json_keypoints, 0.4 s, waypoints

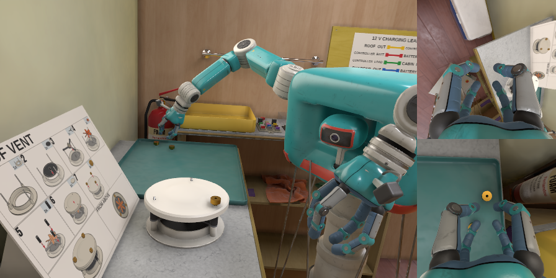R 327 -703 69, 30 -41 -86, -94 -28 -19, 36, tips 0 -25 123, 25 0 123, 0 25 123, -25 0 123. L 439 274 193, 41 -20 -89, 91 3 42, 37, tips 0 25 123, 25 0 123, 0 -25 123, -25 0 123. Base. Camera 799 553 454, -46 -84 -29, -89 46 6
{"right": {"points": [291.6, -654.0, 173.1, 353.6, -694.9, 74.7, 300.9, -710.6, 64.0], "thumb": [0.0, -24.5, 122.7], "index": [24.9, 0.0, 123.0], "middle": [0.0, 24.9, 123.3], "ring": [-25.4, 0.0, 122.9]}, "left": {"points": [389.0, 297.8, 299.8, 464.5, 274.9, 205.0, 412.7, 273.4, 181.3], "thumb": [0.0, 25.3, 122.9], "index": [25.0, 0.0, 123.2], "middle": [0.0, -25.0, 123.2], "ring": [-24.9, 0.0, 123.2]}, "base": [0.0, 0.0, 0.000]}

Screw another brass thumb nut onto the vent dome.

{"right": {"points": [289.4, -667.7, 170.0, 351.3, -708.8, 71.8, 298.9, -724.3, 61.0], "thumb": [0.0, -24.6, 122.7], "index": [25.0, 0.0, 123.0], "middle": [0.0, 24.6, 123.0], "ring": [-25.7, 0.0, 123.0]}, "left": {"points": [389.2, 298.0, 299.7, 464.8, 275.1, 204.9, 412.8, 273.6, 181.1], "thumb": [0.0, 25.3, 123.4], "index": [25.5, 0.0, 123.6], "middle": [0.0, -25.4, 123.3], "ring": [-25.3, 0.0, 123.3]}, "base": [-0.1, 0.0, 0.000]}
